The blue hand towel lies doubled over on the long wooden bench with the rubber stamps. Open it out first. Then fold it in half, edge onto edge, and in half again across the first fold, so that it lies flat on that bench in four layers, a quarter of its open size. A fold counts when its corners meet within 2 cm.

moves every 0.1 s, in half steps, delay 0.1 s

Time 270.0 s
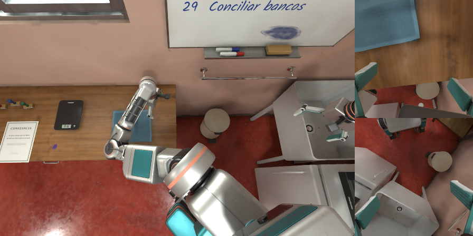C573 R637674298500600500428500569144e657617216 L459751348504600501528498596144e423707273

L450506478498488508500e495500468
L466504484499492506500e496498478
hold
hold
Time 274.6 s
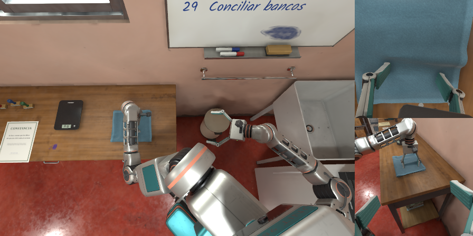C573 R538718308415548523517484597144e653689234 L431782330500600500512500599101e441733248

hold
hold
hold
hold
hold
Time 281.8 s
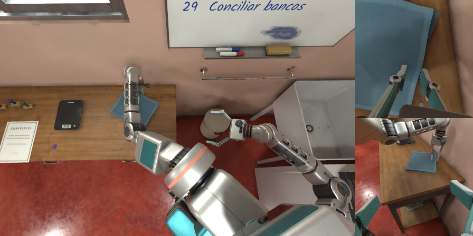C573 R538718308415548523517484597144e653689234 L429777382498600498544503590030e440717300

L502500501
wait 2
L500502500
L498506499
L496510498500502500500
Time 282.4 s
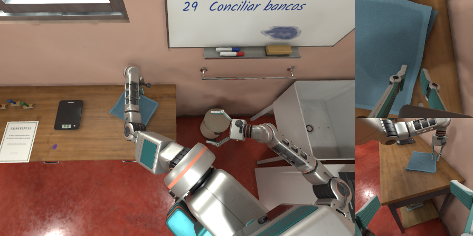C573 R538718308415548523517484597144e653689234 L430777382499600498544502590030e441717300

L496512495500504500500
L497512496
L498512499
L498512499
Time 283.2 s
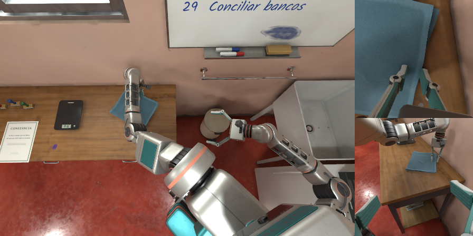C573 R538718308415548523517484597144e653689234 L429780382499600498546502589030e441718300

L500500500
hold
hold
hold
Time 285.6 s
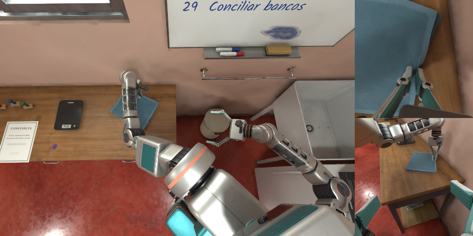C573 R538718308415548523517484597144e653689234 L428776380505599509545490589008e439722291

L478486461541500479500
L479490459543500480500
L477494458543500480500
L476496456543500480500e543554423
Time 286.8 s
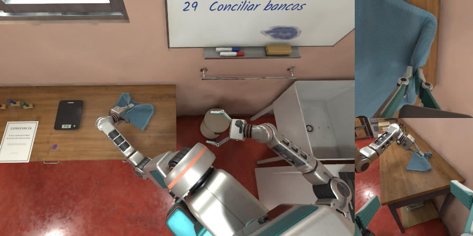C573 R538718308415548523517484597144e653689234 L415772355536564568529423557007e453743254

L450468403515500492500e484482441
L460472422e482482452
L475480453
L487490477
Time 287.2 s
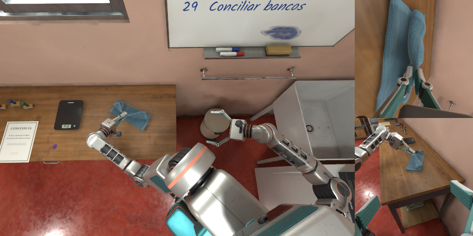C573 R538718308415548523517484597144e653689234 L406767338538553575524415548006e452741243

hold
hold
hold
hold
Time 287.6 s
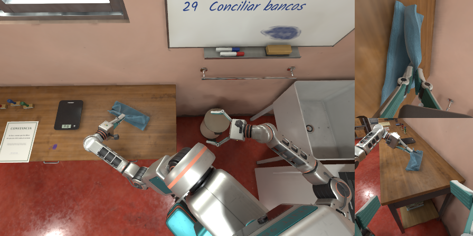C573 R538718308415548523517484597144e653689234 L405766336539553575524415548006e451740243

L500500500
hold
hold
hold
L510512519
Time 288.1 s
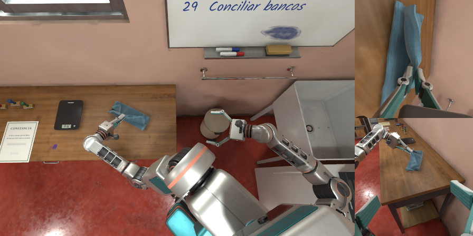C573 R538718308415548523517484597144e653689234 L405766336539553575524416548006e451740243

L521524538
L538536570
L548538593e531528566
L558536612e536528578
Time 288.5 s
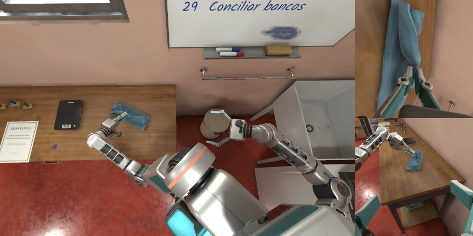C573 R538718308415548523517484597144e653689234 L410771345539553575524415548006e454743248

L561530620e536526582
L564528622494500503500e530518579
L561524619485500508500e520510578
L554520603475500514500
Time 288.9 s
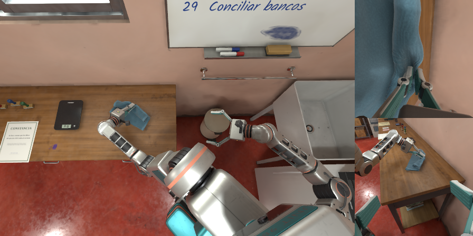C573 R538718308415548523517484597144e653689234 L420776364539556573525417550006e458746261

L544514587466500518500
L533510565461500522500
L526508550459500521500
L518506534465498520500
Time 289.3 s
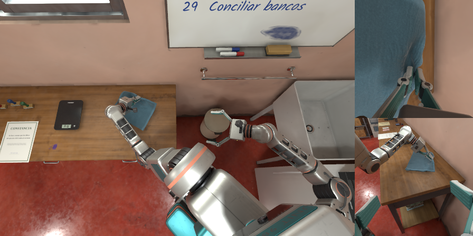C573 R538718308415548523517484597144e653689234 L426778376532573561533431565006e455744270

L512504524472498515500
L506502514483500511500
L503500506491500504490
hold
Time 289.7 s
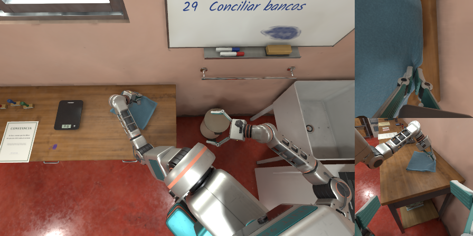C573 R538718308415548523517484597144e653689234 L428778379527582551537442573006e452741274

L500500500500500500500
hold
hold
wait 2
L502500501500500500519
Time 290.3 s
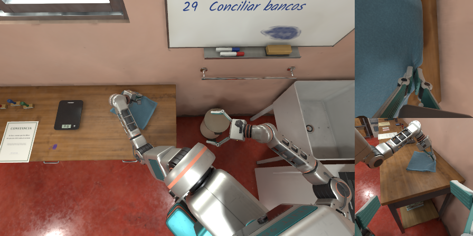C573 R538718308415548523517484597144e653689234 L428778380526582551537443573005e452740275

hold
hold
L500500500
hold
hold
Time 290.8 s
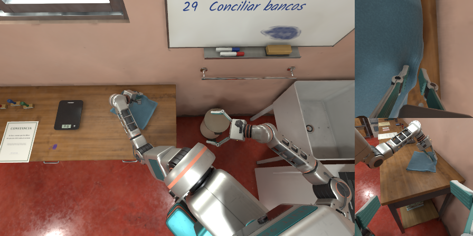C573 R538718308415548523517484597144e653689234 L428778380526582551537442573024e452741275

L498498499495500502500e501498507
L497492496488500505500
L495484493478500511500
L491476486467500519500
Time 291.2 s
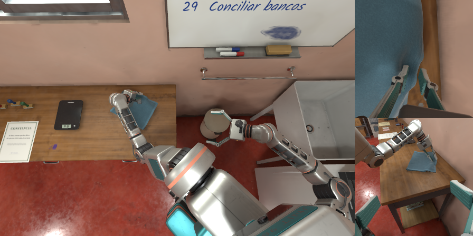C573 R538718308415548523517484597144e653689234 L428778379525584548538445575024e452740275

L487472477457500522500
L483470468450500526500
L481476463451500524500
L482484466459500521500
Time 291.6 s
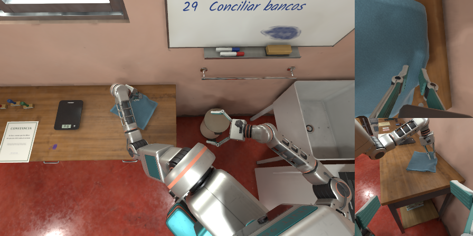C573 R538718308415548523517484597144e653689234 L425773375513596525544472586024e442730281

L485492472472500515500
hold
L495498493492500502500
L498498499
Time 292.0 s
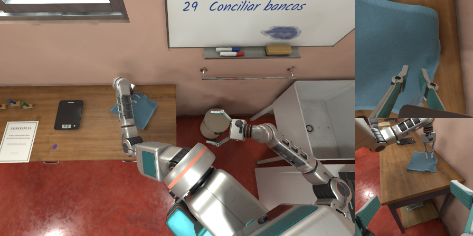C573 R538718308415548523517484597144e653689234 L424772371507599513545486588024e438726283

hold
hold
L488504476494500503540e498502490
L476510451487500507540
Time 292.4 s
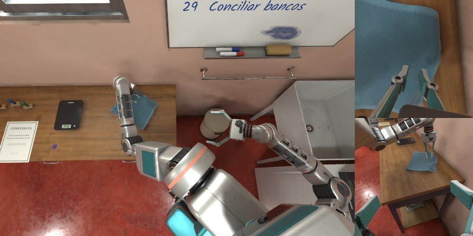C573 R538718308415548523517484597144e653689234 L423772371506599511545487588024e438725283

L462524426481500510540
L459538419479502509540
L468548437485500508540
L481550463491500504532
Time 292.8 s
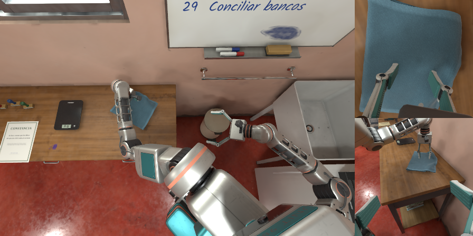C573 R538718308415548523517484597144e653689234 L417777359501600501546498589082e436725278

L494536486496500503500
L499520497
hold
hold
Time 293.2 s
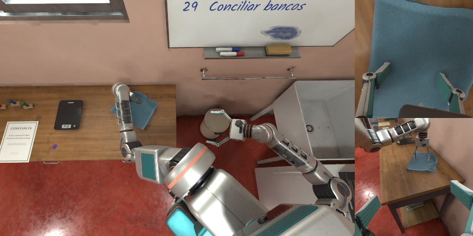C573 R538718308415548523517484597144e653689234 L417781358500600500546500589100e437726277

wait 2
L499502497
L492502485
L483504468
L475504453
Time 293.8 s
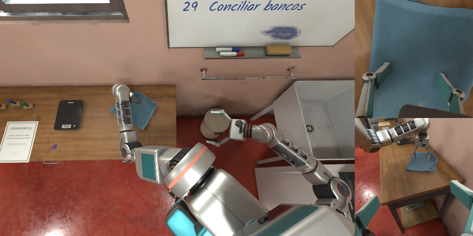C573 R538718308415548523517484597144e653689234 L416781357500600500546500589101e437726276

L469504443
L468504437
L467504435
L469504438
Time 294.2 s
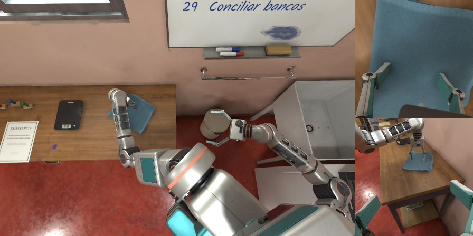C573 R538718308415548523517484597144e653689234 L412781348500600500546500589100e436727269

L472504447
L480506465
hold
hold
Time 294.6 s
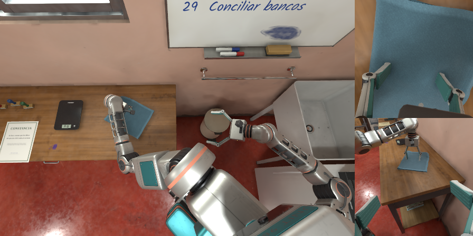C573 R538718308415548523517484597144e653689234 L408782340500600500546500589100e435727261

hold
L499504497
hold
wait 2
L507504495
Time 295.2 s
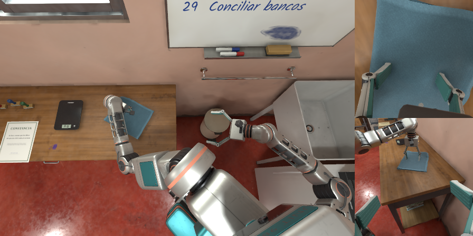C573 R538718308415548523517484597144e653689234 L408782340500600500546500589100e435727261

L521504486
L535504476
L548506469
L555506466
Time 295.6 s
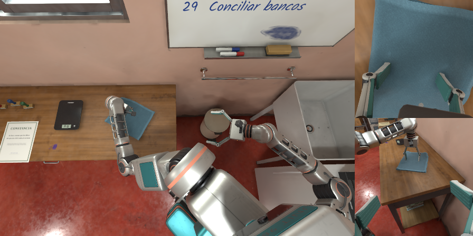C573 R538718308415548523517484597144e653689234 L411782338500600500546500589101e435728259

L557506465
L557506465
L553504469
L541506474
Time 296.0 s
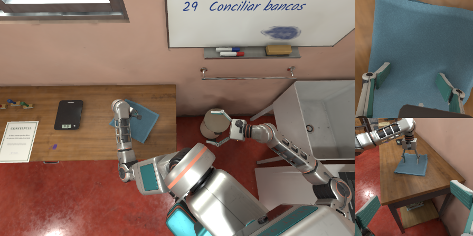C573 R538718308415548523517484597144e653689234 L419782333499600500546500589101e436728252

hold
hold
hold
hold
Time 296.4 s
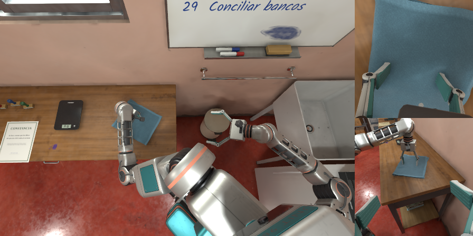C573 R538718308415548523517484597144e653689234 L423782330500600500546500589101e436728248

L504504502
L498504517
L491506534
L484506555
L479506566
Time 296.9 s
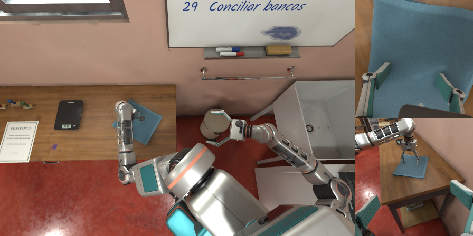C573 R538718308415548523517484597144e653689234 L422782333500600500546500589101e435728252

L478504572500500500497
L477504574500500500496
L477504574500500500508
L477504574
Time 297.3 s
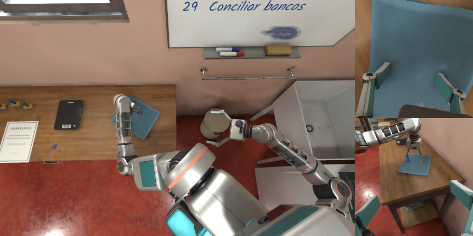C573 R538718308415548523517484597144e653689234 L419782342500600499546501589099e434726260

L478506567
L481504558
L487504541
L492500523
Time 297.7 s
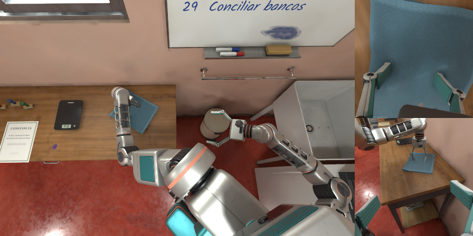C573 R538718308415548523517484597144e653689234 L416782352500600498546501589098e433724271

L497484510
L498470504
L499470502
L501480503
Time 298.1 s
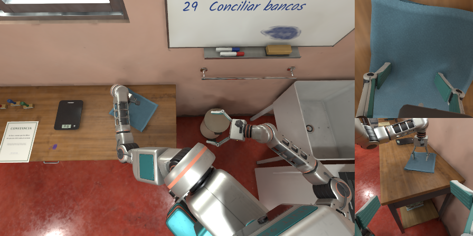C573 R538718308415548523517484597144e653689234 L415780355500600499546501589099e433723274

hold
hold
hold
hold
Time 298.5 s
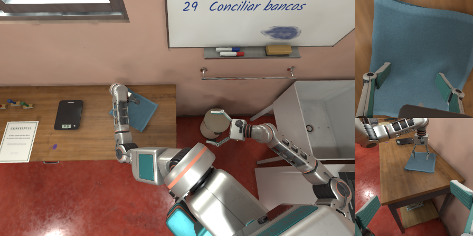C573 R538718308415548523517484597144e653689234 L415778355500600499546501589099e432721274

L508492518500500500460
L520486540500500500460
L535480571499500502460
L546482592e513478586
L551490604499500502460e523478601
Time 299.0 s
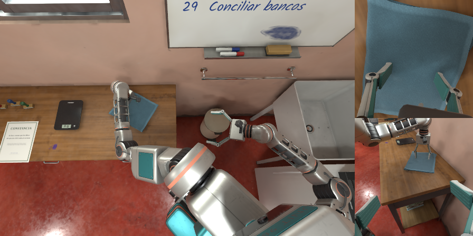C573 R538718308415548523517484597144e653689234 L418776362500600499546501589071e432719282

L551500604499500502471
L543508589
L533512570
L519510542
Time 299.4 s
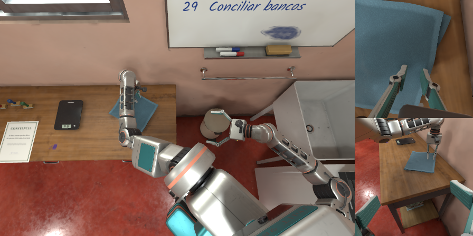C573 R538718308415548523517484597144e653688234 L425775376499600498546503589030e436716294

hold
L503502506
hold
hold
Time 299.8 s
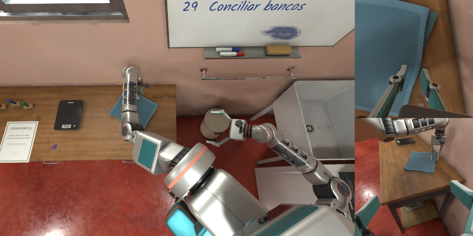C573 R538718308415548523517484597144e653689234 L428776382499600498546502589030e438715299

hold
L500502500
L499506502
L498510504
L496512503
L498512504
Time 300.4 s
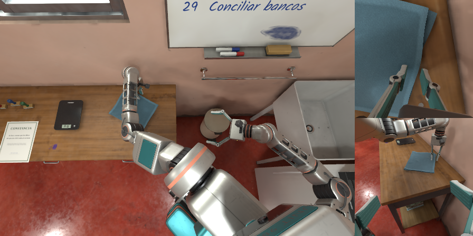C573 R538718308415548523517484597144e653689234 L428778382499600498546502589030e438715299

L499512502
L499514502
L500514500
L500512500
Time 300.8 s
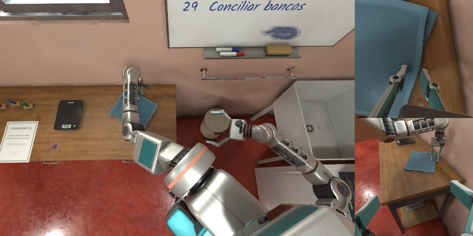C573 R538718308415548523517484597144e653689234 L428779382499600498546502589030e439715300

L500512500
L500512500
L500500500
hold
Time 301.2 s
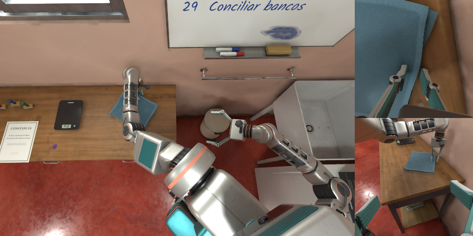C573 R538718308415548523517484597144e653689234 L428781382499600498546502589030e439716300

hold
hold
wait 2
L500502500500500500470
hold
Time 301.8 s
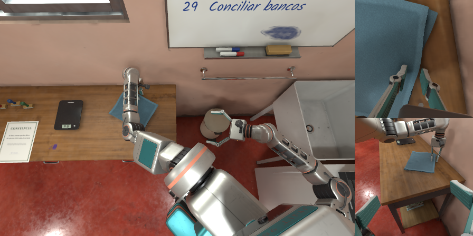C573 R538718308415548523517484597144e653689234 L427780382499600498546502589030e439716300

hold
hold
hold
hold
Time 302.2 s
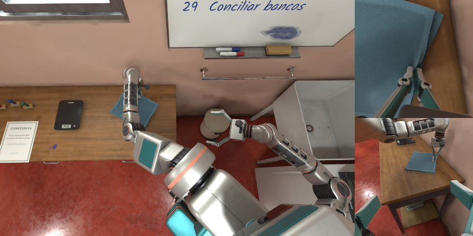C573 R538718308415548523517484597144e653689234 L427780382499600498546502589004e439716300

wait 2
L497488496506500497500
L496474491515500492500
L492468482525502486500
L487468473533502481500
L481476467538500479500
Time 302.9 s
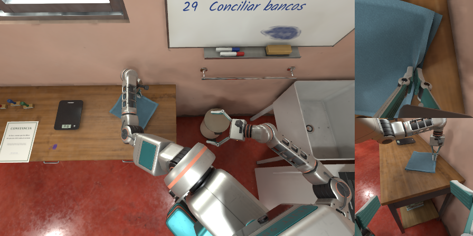C573 R538718308415548523517484597144e653689234 L427777381502600505546495589004e437718295

L479482464541500479500
L477486463541500479500
L478490461541500479500
L477492458542500477500
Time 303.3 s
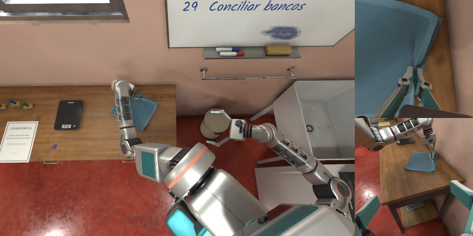C573 R538718308415548523517484597144e653689234 L424774376514596525544471585004e437726279

L476496456543500478500
L475498453543500478500e548556426
L474500450543498480500
L474502447541498479500
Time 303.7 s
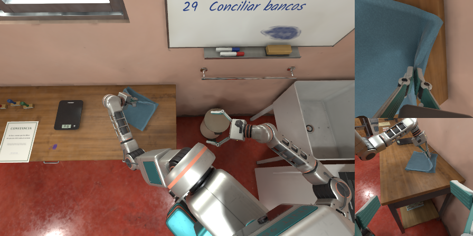C573 R538718308415548523517484597144e653689234 L420773369525585547539447575004e443734265

L468500440541500479500
L459494424541500479500
L451488408541500479500e527516442
L445480394534500484500e513504437
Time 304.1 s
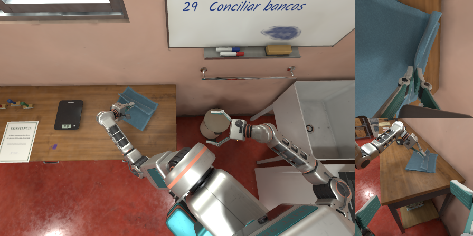C573 R538718308415548523517484597144e653689234 L416773359534569564532428561004e449741256

L443476390525500486500e501494439
L448476402515500492500e489484444
L458480421509500496500e487482457
L474486450
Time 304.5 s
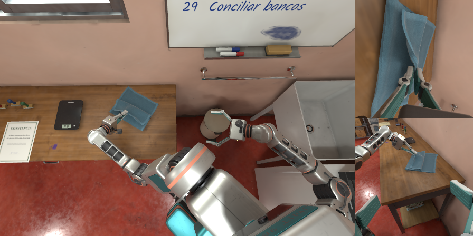C573 R538718308415548523517484597144e653689234 L407770343538555574525416549004e450741246

hold
hold
hold
hold
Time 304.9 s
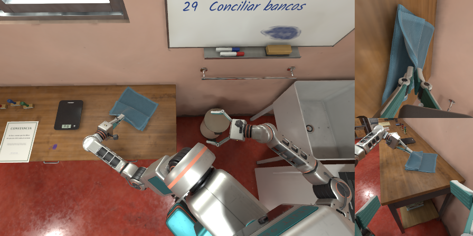C573 R538718308415548523517484597144e653689234 L404768336539553575525415547004e449739242

hold
L489512483497500501500
L477524463492500502500
L463536437482500508500
L453538418472500515500e479476466
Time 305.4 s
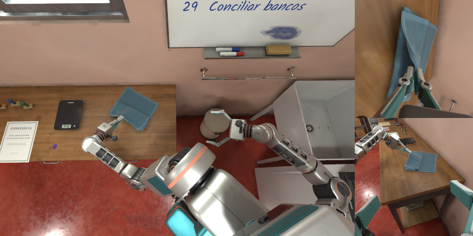C573 R538718308415548523517484597144e653689234 L401771332538557573526418550004e448737240

L446534401468500517500e477470458
L441528389468500517500e477466454
L437522380476500512500e475464453
L434516377482500508500e476462456
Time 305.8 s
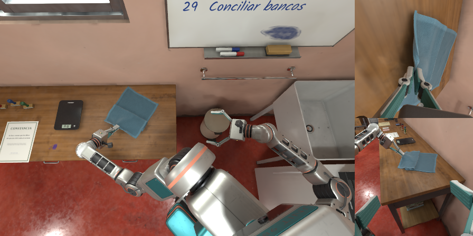C573 R538718308415548523517484597144e653689234 L393775318533570564532428562004e445734235

L432510376494500503500e477462463
L432506376500500500500e475460471
L434504377509500496500e469458481
L437504380513500493500e460452495
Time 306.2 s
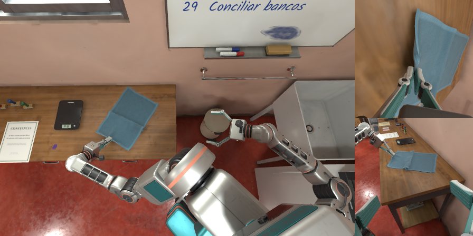C573 R538718308415548523517484597144e653689234 L383777298532572561533431564004e441728229

L445504398515500492500
L456502420514500494500
L474502450509500496500
hold
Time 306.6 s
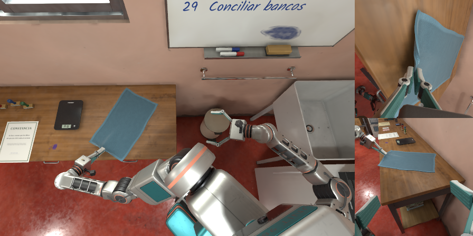C573 R538718308415548523517484597144e653689234 L374778281535565567530424557004e433718230

L496500491
hold
hold
hold
hold
